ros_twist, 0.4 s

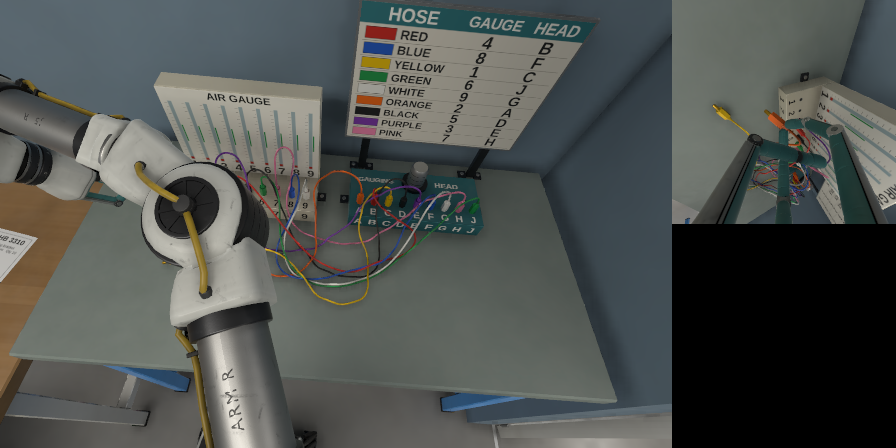R 625 167 128, 42 -37 -83, 68 -47 56, 34, tips 0 53 154, 8 4 200, -7 3 200. Base. Camera 236 -191 692, 54 -1 -84, 7 -100 6

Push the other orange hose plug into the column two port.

twist: {linear: {x: 0.115, y: -0.076, z: -0.032}, angular: {x: -0.41, y: -0.70, z: 0.68}}
gripper: {position: 0.031}
thumb: {thumb_x: 0.000, thumb_y: 0.000, thumb_z: 0.000}
index: {index_x: 0.000, index_y: 0.000, index_z: 0.000}
middle: {middle_x: 0.000, middle_y: 0.000, middle_z: 0.000}
cmd_vel: {linear: {x: 0.000, y: 0.000}, angular: {z: 0.000}}
